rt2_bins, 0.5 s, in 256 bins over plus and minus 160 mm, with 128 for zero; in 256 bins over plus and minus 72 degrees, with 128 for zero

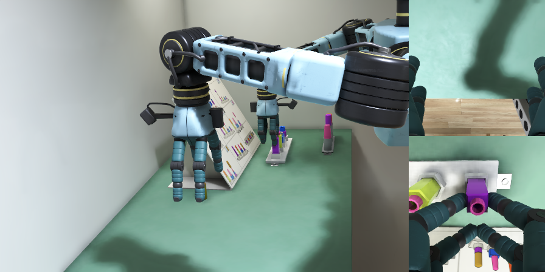R 424 -390 69, -1 2 -100, 0 100 2, 15, tips 19 -15 130, 19 16 131, -19 6 127, -19 -6 127. L 424 394 249, 0 0 -100, 0 -100 0, 112, tips 19 66 131, 19 -66 131, -19 -66 131, -19 66 131. Base. Camera 170 1223 582, 27 -92 -29, -96 -25 -8

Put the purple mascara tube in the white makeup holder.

0 126 126 145 128 128 130 204 128 117 130 128 145 133 128 137 131 128 120 131 128 128 128 128 128 128 0 128 128 128 128 128 128 128 128 128 128 128 128 128 128 128
